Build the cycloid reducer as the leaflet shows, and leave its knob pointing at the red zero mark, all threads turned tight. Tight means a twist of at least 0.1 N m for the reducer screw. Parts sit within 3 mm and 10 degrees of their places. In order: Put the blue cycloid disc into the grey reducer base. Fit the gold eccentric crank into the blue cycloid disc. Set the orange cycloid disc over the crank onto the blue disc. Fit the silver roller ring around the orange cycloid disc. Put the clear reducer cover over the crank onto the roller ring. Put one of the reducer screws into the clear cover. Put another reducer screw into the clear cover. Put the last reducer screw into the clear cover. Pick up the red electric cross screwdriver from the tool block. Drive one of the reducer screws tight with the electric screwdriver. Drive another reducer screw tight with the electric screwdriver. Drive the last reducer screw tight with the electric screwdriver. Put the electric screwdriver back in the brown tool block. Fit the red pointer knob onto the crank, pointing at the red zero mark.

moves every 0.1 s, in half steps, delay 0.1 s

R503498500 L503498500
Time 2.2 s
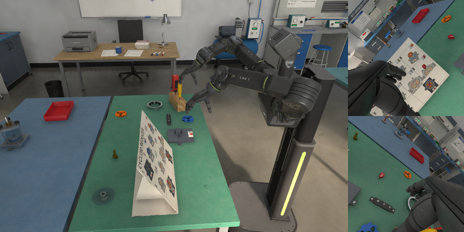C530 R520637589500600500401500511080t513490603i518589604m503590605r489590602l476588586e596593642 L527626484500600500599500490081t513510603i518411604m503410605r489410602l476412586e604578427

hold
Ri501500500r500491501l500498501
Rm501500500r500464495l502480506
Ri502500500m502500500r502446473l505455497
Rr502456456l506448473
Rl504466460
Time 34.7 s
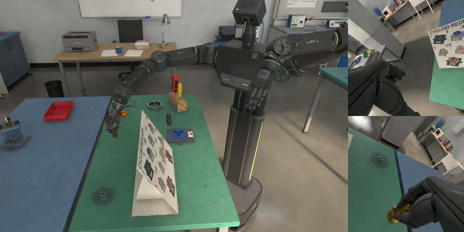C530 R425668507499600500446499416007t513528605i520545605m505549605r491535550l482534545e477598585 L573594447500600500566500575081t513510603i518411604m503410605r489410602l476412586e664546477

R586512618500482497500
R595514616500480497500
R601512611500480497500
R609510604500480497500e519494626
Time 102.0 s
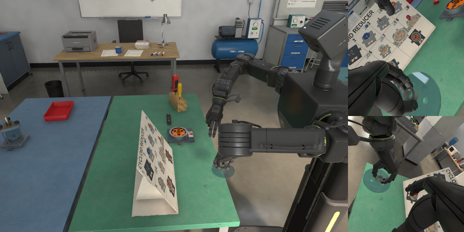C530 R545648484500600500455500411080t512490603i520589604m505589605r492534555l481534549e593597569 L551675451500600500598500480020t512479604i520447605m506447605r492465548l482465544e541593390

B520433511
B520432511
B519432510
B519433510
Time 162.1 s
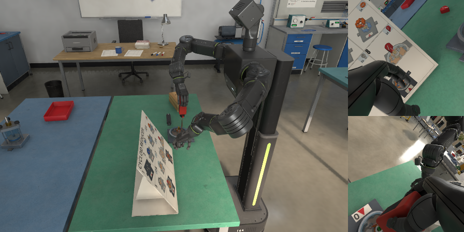C530 R513652552499600499535500406034t522511604i516560606m502558605r490556601l477554592e520592643 L510686493500600500599500490042t512488604i520433605m505433605r492466555l482467550e553604427

Rt496532491m501492497
Rt493532491r500497499
hold
Rt492533491r500497499
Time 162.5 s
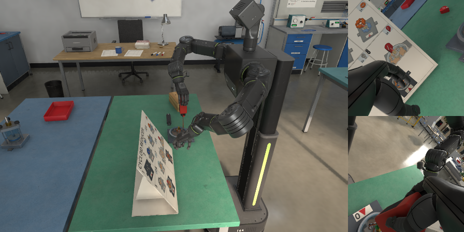C530 R513651552499600499541500409034t523511604i515559606m502556605r490554602l477554592e520593642 L510686493500600500599500490042t512488604i520433605m505433605r492466555l482467550e553604427

hold
R503486500t492533490r500498500
R503466500
R497456500501506502500t493533490m502491496r501496499e504474505
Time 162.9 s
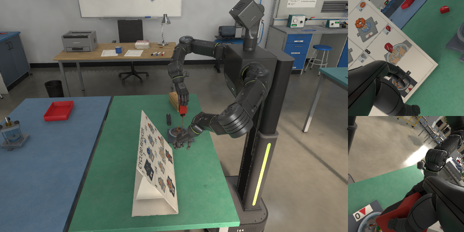C530 R513651552499600499541500409035t518511605i515559606m502557605r489555602l477554592e520592642 L510686493500600500599500490042t512488604i520433605m505433605r492466555l482467550e553604427

R489458499501518502500e504472502
R480472499500530500500e505476503
R472484498500540500500t496534490i502480493e505480503
R469492498500544500500e504482502
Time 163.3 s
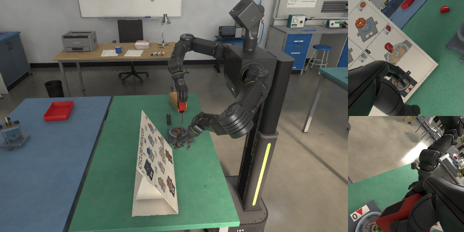C530 R511645551499600500532500405036t514510604i515558605m503558605r490556602l477554592e521588643 L510686493500600500599500490042t512488604i520433605m505433605r492466555l482467550e553604427

R466496498500546500500e504480502
R468496496500546500500
R468498496498548501500i500482494r500493498
R469496498498546501500
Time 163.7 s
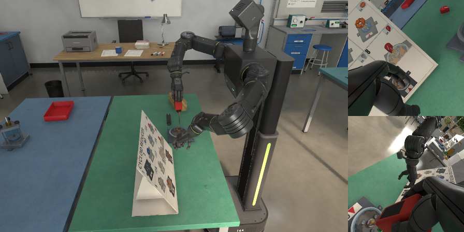C530 R505645551499600500507500400036t511509604i518558605m503558605r490558603l477554592e521585643 L510686493500600500599500490042t512488604i520433605m505433605r492466555l482467550e553604427

R472498498500540503500
R480496499500530503500
R490498498
R497496500500508500500
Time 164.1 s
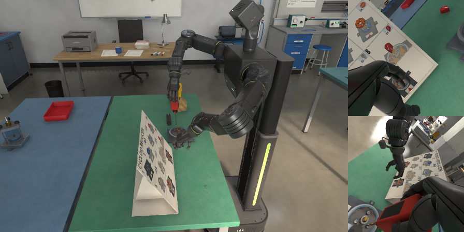C530 R500645550499600500486500401036t511509604i519558605m504558605r490558603l477554592e522583643 L510686493500600500599500490042t512488604i520433605m505433605r492466555l482467550e553604427

hold
Rt501535491
hold
R503500500500500503500
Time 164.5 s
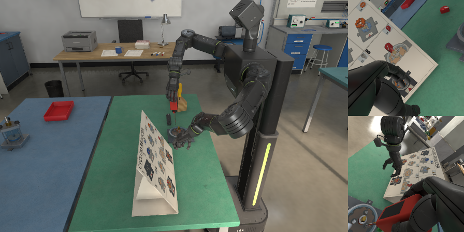C530 R500645550499600500484500401036t511509604i519557605m504558605r490558603l477554592e521583643 L510686493500600500599500490042t512488604i520433605m505433605r492466555l482467550e553604427

R506510498500500506500
R508522493499500508500
R509526492499500508500
R507524496501500507500t502535490r500492497
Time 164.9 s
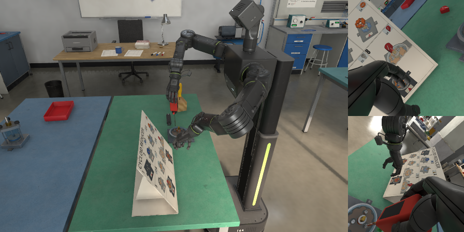C530 R500648549496600500484499401036t511509604i519557605m504558605r490558603l477554592e521584642 L510686493500600500599500490042t512488604i520433605m505433605r492466555l482467550e553604427

R506518498
R504514499
R503510500t502536491r500494498
R503508500
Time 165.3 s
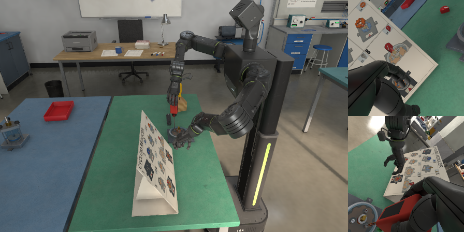C530 R501651549494600500484499401036t512509604i519557605m504558605r490558602l477554592e520585642 L510686493500600500599500490042t512488604i520433605m505433605r492466555l482467550e553604427

hold
hold
hold
hold
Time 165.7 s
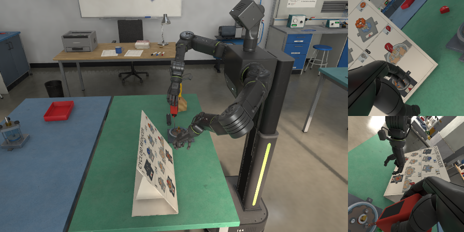C530 R501651549494600500484499401036t512509604i519557605m504558605r490558602l477554592e520586642 L510686493500600500599500490042t512488604i520433605m505433605r492466555l482467550e553604427

hold
R501498502
R501494502
hold
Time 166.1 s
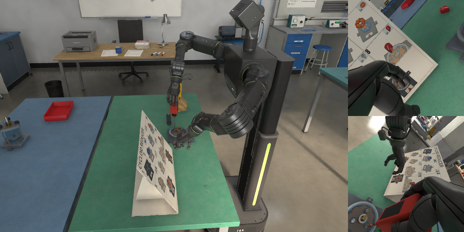C530 R501651549494600501484500401036t512509604i519557605m504558605r490558602l477554592e520585642 L510686493500600500599500490042t512488604i520433605m505433605r492466555l482467550e553605427

R498494501
R500496500
R500498500
R502502499e497494497
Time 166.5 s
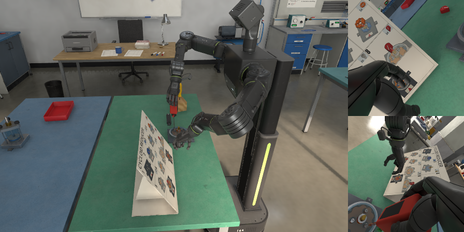C530 R500651549494600500484499401036t512509604i519557605m504558605r490558602l477554592e520585642 L510686493500600500599500490042t512488604i520433605m505433605r492466555l482467550e554604427

R503504500
hold
hold
R501502502t503536491
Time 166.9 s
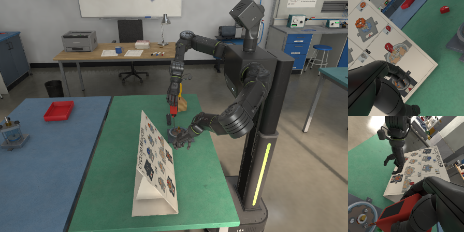C530 R500651549494600500484499401036t512509604i519557605m504558605r490558602l477554592e520585641 L510686493500600500599500490042t512488604i520433605m505433605r492466555l482467550e553604427

hold
hold
hold
hold
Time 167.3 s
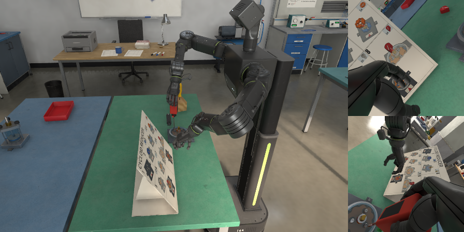C530 R500651549494600500484499401036t513509605i519557605m504558605r490557602l477554592e520585641 L510686493500600500599500490042t512488604i520433605m505433605r492466555l482467550e553604427

R503498500
R503494500
R506494500
R510492502
